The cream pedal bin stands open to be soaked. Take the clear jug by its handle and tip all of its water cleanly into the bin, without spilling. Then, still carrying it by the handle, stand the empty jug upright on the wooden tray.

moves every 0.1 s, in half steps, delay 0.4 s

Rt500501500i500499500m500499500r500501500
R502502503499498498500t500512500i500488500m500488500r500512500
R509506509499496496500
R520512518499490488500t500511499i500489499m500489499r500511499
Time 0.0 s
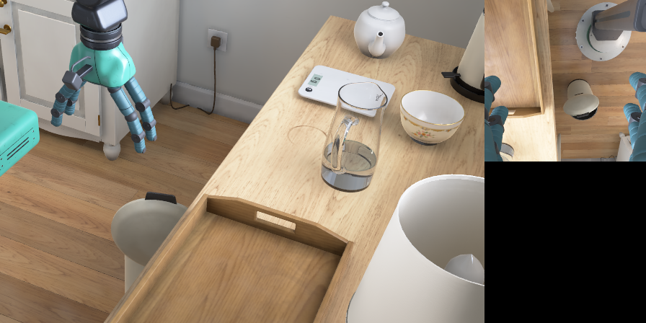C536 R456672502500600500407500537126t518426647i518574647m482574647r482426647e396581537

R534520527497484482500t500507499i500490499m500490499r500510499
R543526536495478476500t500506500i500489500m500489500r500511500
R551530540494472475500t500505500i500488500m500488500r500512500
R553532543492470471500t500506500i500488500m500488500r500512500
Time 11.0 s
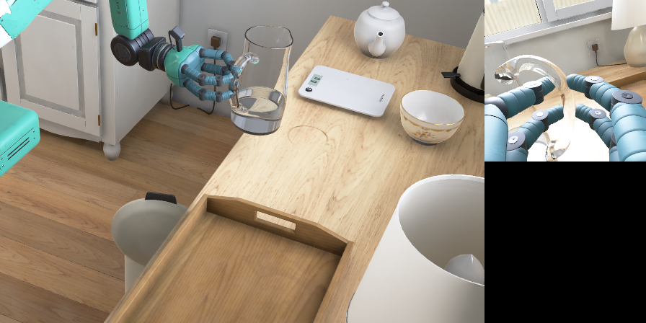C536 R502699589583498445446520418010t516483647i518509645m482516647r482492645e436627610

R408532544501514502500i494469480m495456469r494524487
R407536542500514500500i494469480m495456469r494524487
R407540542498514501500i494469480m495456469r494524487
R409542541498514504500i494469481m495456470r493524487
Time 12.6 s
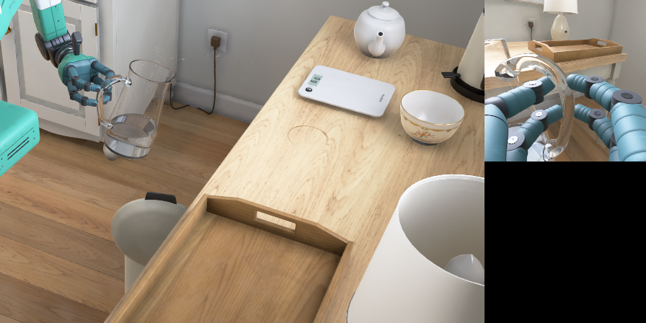C536 R430737621553504415416488447010t517483647i518509645m482514646r482491645e393667641

R468562511497508510500i493469481m494457469r492527486
R479552505497504507500i493470481m494457469r492527486
R488532504500502503500i493470481m494457469r492527486
R494518502500500500500i493470481m494458469r492527485
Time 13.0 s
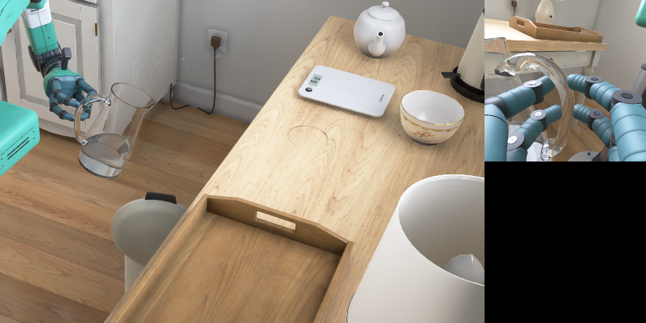C536 R420751624546505411414476454010t517483647i518509645m482514646r482490646e388684642

R497506500i493470481m494458469r492528485
Ri493470481m494458469r492528485
Ri493470482m494458470r492528485
R500496500499500496500i493470482m494458470r492528485
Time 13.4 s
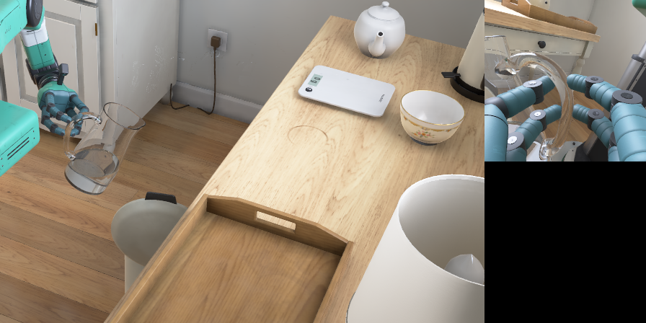C536 R415761626543507410415469458010t517483647i518509645m482513646r482490646e387693641

R500496500498500494500i492470482m494458470r492528485
Ri492470482m494458470r492528485
R500494500i492470482m494458470r492528485
R500494500499500496500i492470482m494458470r492528485
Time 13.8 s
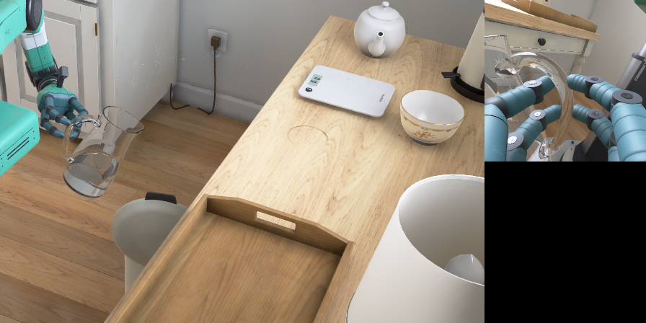C536 R415761626543507410415468457010t518483647i518509645m482513646r482489646e387694641

Ri492470482m494459470r492528485
Ri492470482m494459470r492528485
R500498497500500497500i492470482m494459470r492528485
R502500496497500502500i492470482m494459470r492528485
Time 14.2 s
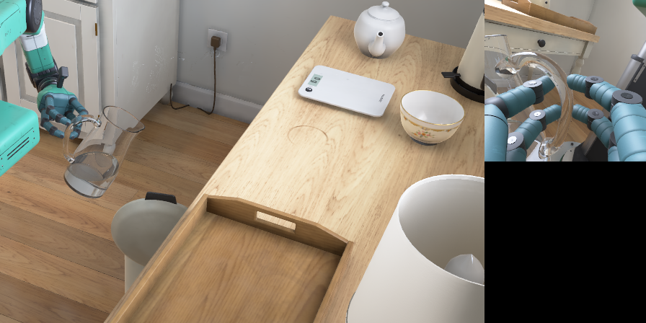C536 R415761626543505410415468458010t518483647i518509645m482513646r482489646e387695641

R504504495495498511500i492470482m494459470r492528485
R508508494493496517500i492470482m493459470r492528485
R513512491489494525500i492470482m493459470r492528485
R517518490486492532500i492470482m493459470r492529484
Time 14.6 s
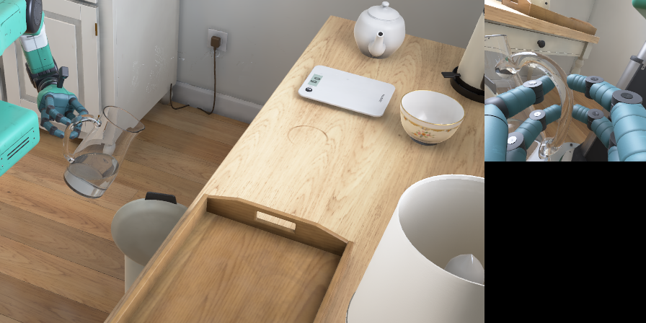C536 R415762626543505410416466458009t518483647i518509645m482513646r482489646e387695641

R520518490487492537500i492470482m493460470r492530484
R524514492485492538500i492470481m493460470r492531483
R525508494485492533500i492470482m493461471r492532483
R524506495485492531500i492470481m493461471r492532482
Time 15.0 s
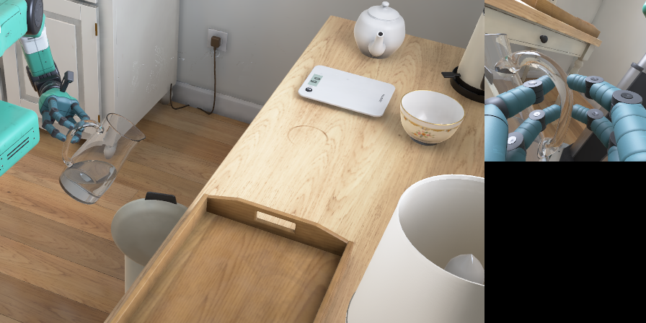C536 R417764624545506411424450459009t518483646i518509645m482512645r482488646e388696641

R520506498487494527500i492470482m494462472r492533482
R517506500489496523500i493470481m494463472r492535481
R516504501491496519500i493470482m494464473r492536481
R514500499492496516500i493470482m494464473r492536480
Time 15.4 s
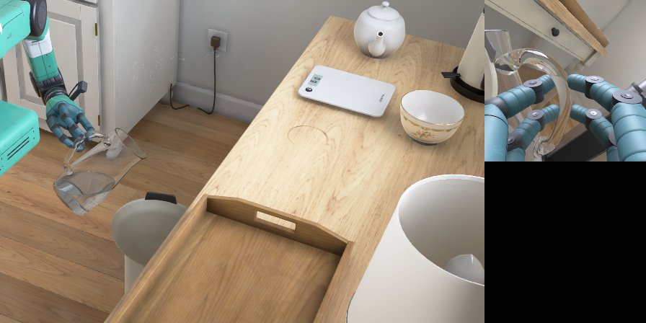C536 R422768623548509412443428462009t519484646i518509645m482510645r482486647e390697640

R512496499492496516500i493469481m494464473r493536480
R513494501492498516500i493469481m494464473r493537480
R511492502492498516500i493470481m494465473r493537479
R513492501493498515500i493470481m494465473r493537479
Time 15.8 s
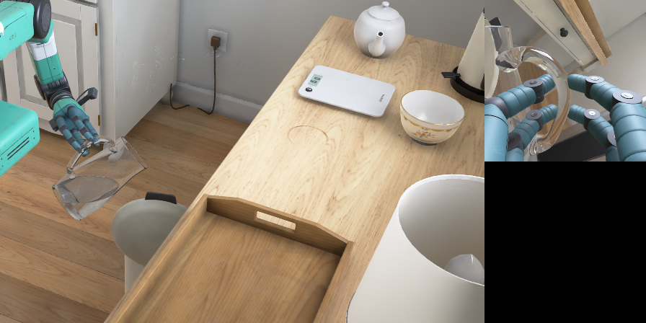C536 R426770623549510413458416466009t519484646i518509645m482508645r482485647e392698640

R513494501492496513500i493469481m494466474r493538479
R514494502492496513500i493469481m494466474r493538479
R514496502491496514500i493469481m494466475r493538479
R514494502492498516500i493469481m494466475r493538479
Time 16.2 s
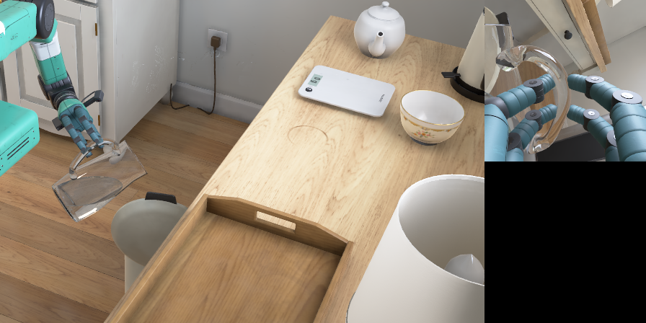C536 R429770623549511414468410470009t519484646i518509645m482508644r482484647e394697640

R514496502492498516500i493469481m494466475r493538478
R514494502492498516500i493469481m494467475r493539478
R512496503491496514500i493469481m494467475r493539478
R515494504491496514500i493469481m494468476r493540478
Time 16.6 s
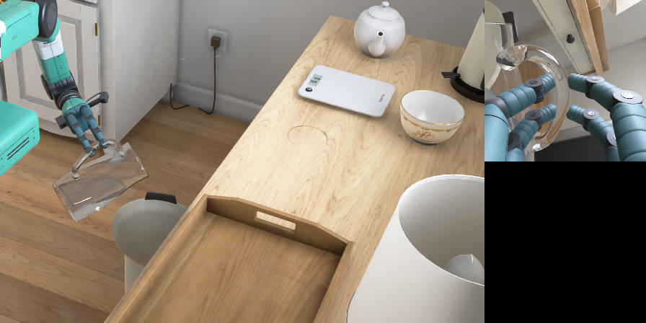C536 R431770623550511414476406474009t519484646i518509645m482507644r482483647e396697640

R515494504491496514500i493469481m494468476r493540478
R515492504492498516500i493469481m494468476r493540477
R515490504492498516500i493468481m494468477r493540478
R515490504491498514500i493468481m494468477r493540478
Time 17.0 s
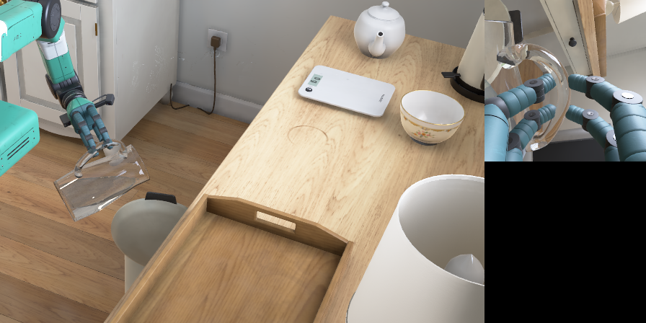C536 R434770624551512415486403479009t520485646i518509645m482507644r482483647e397697640

R515492504492496513500i493468481m494468477r494540477
R514492505492496513500i494468481m494468477r494540477
R515492507492496513500i494468481m494469478r494541477
R516492505489498513500i494468481m494469478r494541477
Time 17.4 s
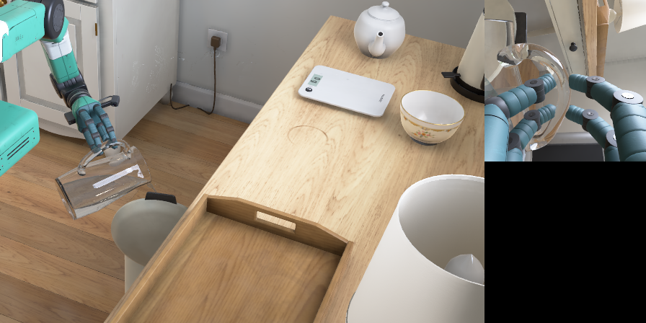C536 R438769625551512415496402483009t520485646i518510646m482506644r482483647e399696639

R516492505491498514500i494468481m494469478r494541477
R516492505491498514500i494468480m494469478r494541476
R516492505492496513500i494468480m494470478r494541476
R516494505491496511500i494468480m494470478r494541476
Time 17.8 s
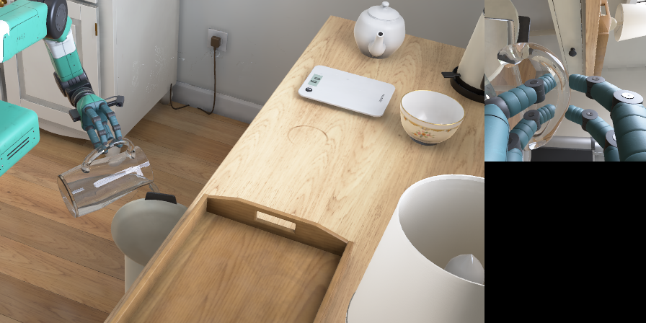C536 R441768626552513416504401488008t520485646i518510646m482506644r482482647e401696639

R517494507491496514500t501530482i494467481m494470479r494541476
R516492508491498514500i494467481m494470479r494542476
R516490508491498514500i494467480m494470479r494542476
R517492507489496513500i494467480m495470479r494542476
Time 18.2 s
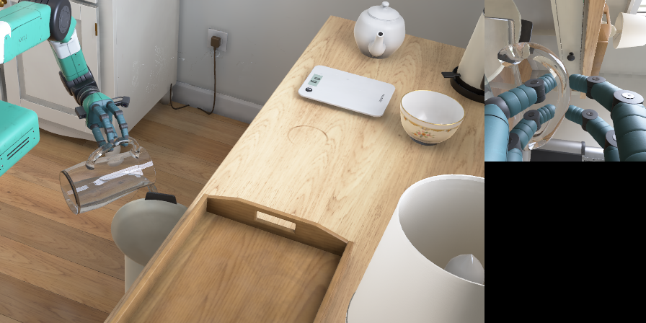C536 R444768627553512416511401492008t520486646i518510646m482506644r482482647e403697639

R517492507491496514500i494467480m495470479r494542476
R519492509489496515500i494467480m495470479r494542475
R520490510489496515500i494467480m495470480r495542475
R523492511487496517500t500530482i494467480m495470480r495542475
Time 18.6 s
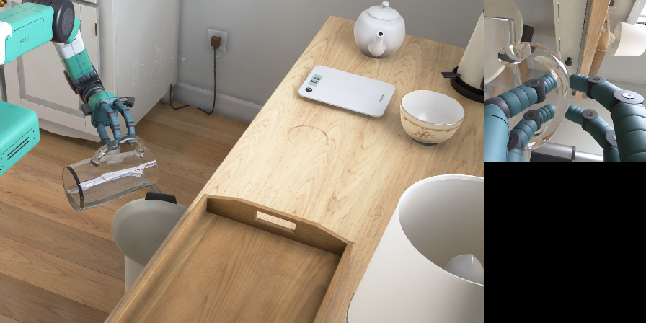C536 R448767629553512416519402498008t520486646i518510646m482506644r482482647e405698638

R524492512487496517500i494467480m495470480r495542475
R524494512486496518500i495467480m495470479r495542475
R525494514487496519500i495466480m495470479r495542475
R525496514487496519500i495466480m495470480r495542475
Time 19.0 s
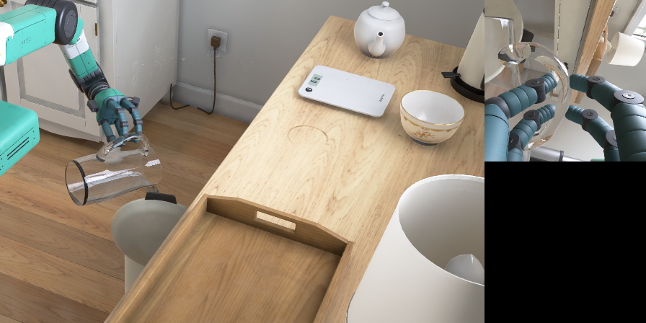C536 R452766631555512417527404504008t520486646i518511646m482506644r482482647e407699637

R525496517486496518500i495466480m495470480r495542475
R525498517486496518500i495466480m495470480r495542475
R518498512489496515500i495466480m495470480r495542474
R509498506i495466480m495470480r495542474
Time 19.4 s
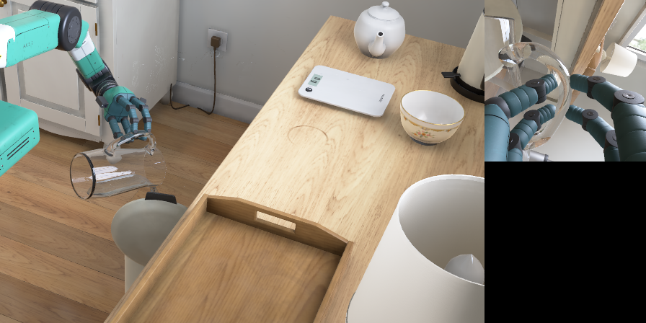C536 R458765634555512418538409513008t519487645i518511646m482506644r482482647e409702636

Ri495466479m495470480r495542474
R500496500495500504500i495466479m495470480r495542474
Ri495466479m495470480r495542474
Ri495465479m495470480r495542474
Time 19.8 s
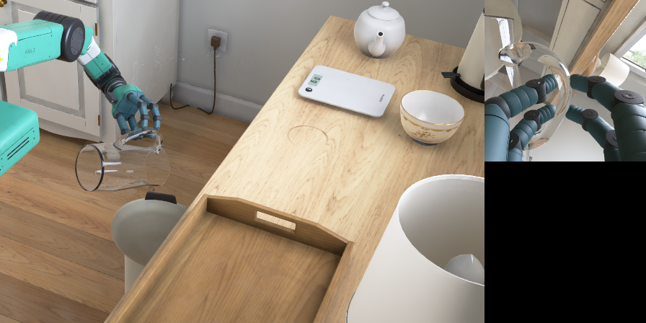C536 R461765636556511418545413519008t519487645i518511646m482507644r482482647e410707634

Ri495465479m495470480r495542474
Ri495465479m495470480r495542474
Ri495465479m495470480r495542474
Ri495465480m495471481r495542474
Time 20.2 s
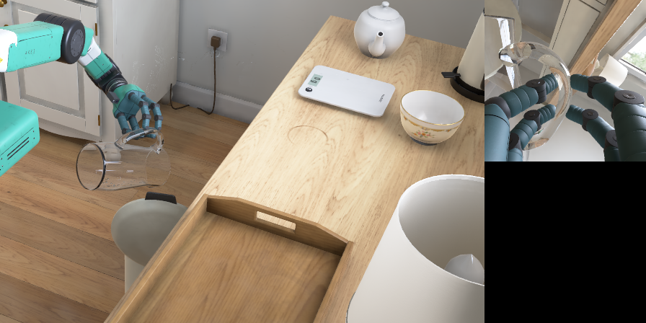C536 R461765636556511418545413520008t519487645i518511646m482507644r482483647e410707634

Ri495465480m495471481r495542474
Ri495465479m495471481r495542474
Ri495465479m495471481r495542474
Ri495465479m495471481r495542474
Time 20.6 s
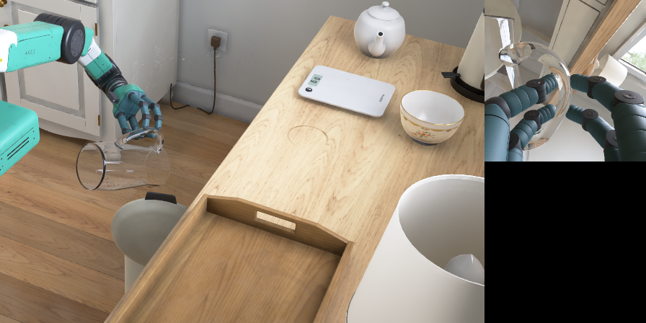C536 R461765636556511418545413520008t519487645i518511646m482507644r482483647e410707634

Ri495465479m495471481r495542473
Ri495465479m495471481r495543473
R499498498t501528483i495465479m495471481r495543473
R495498496498500501500i495465479m495471481r496542473
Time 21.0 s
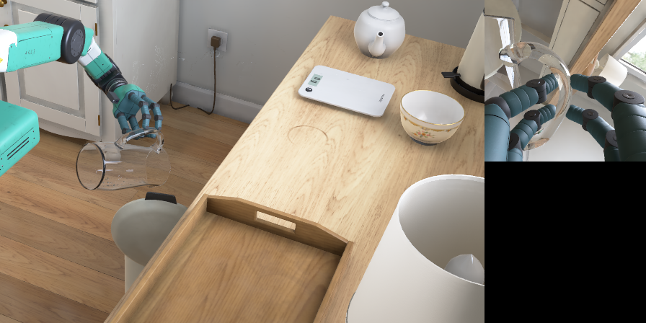C536 R461765636556511418545413520008t519487645i518511646m482507644r482483647e410707634

R490496493502500499500i495465479m495471481r496542473
R481494487505502494500i495465479m495471482r496543473
R470496482511506487500i495465479m495471482r496543473
R461496477513508481500i495465479m495471482r496543473
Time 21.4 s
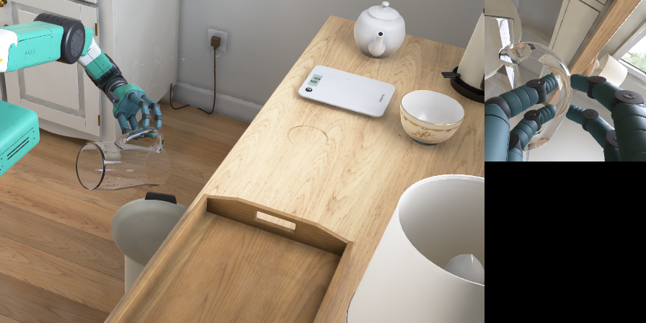C536 R461765636556511418545413520008t519487645i518511646m482507644r482483647e410707634

R457496474515508477500i496465479m495471481r496542473
R454496474517508473500i496465479m496471481r496543473
R451498476519508472500t500528483i496465479m496471481r496542473
R449496478519508472500i496465479m496471481r496542473
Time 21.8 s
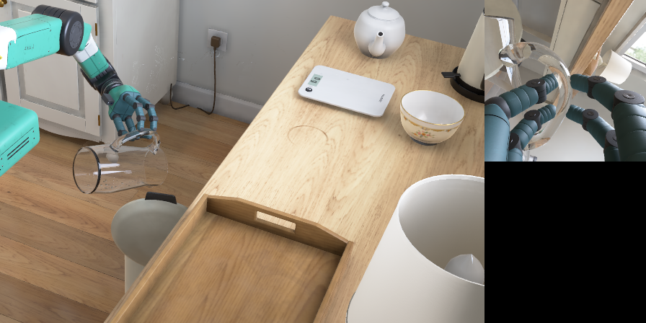C536 R457765633555512418538408513008t519487645i518511646m482507645r482483647e408701637

R450492479519508472500i496465479m496471481r496542473
R452490481519510469500i496465479m496471481r496542473
R453488482519510469500i496465479m496471481r496542473
R456480487520508466500i496465479m496470481r496542473
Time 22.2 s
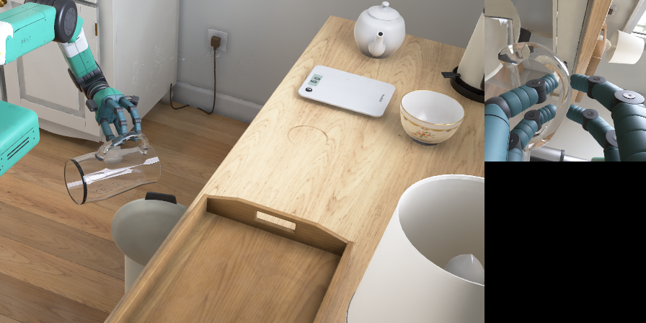C536 R447765628554512416518402498008t519487645i518511646m482507645r482483647e404695639

R462468488520508466500i496465479m496470482r496542473
R477448489519508464500i496465479m496470481r496542473
R493430487519506464500i496465479m496470481r496542473
R510418483519506464500i496465479m496469481r496541474
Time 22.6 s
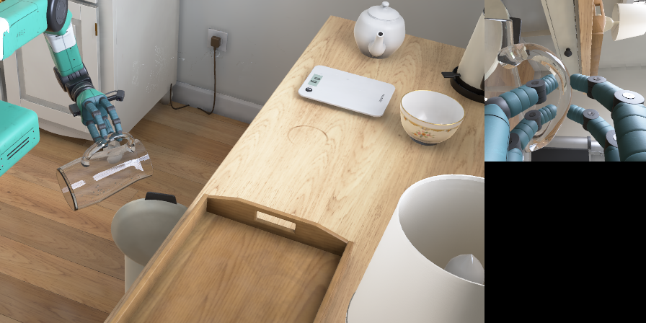C536 R438764625551512415495402483008t519487645i518511646m482508645r482484647e399690641

R518414477519508464500i496465479m496469480r496541473
R523414471517512463500i496465479m496468480r496540473
R525416467515512462500i496465479m496468480r496540474
R529416459515514462500i496465479m496468480r496540474
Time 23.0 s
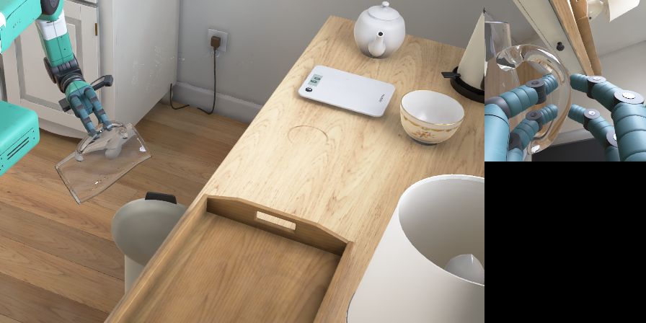C536 R434751622551511414467411469008t519487645i518511646m482509645r482485646e398677641

R533416454515514462500i496465479m496467480r496540474
R537418449513514463500i496466479m496467479r496539474
R539420445512516462500i496465479m496466479r496538474
R541422441512516462500i496465479m496466479r496538475
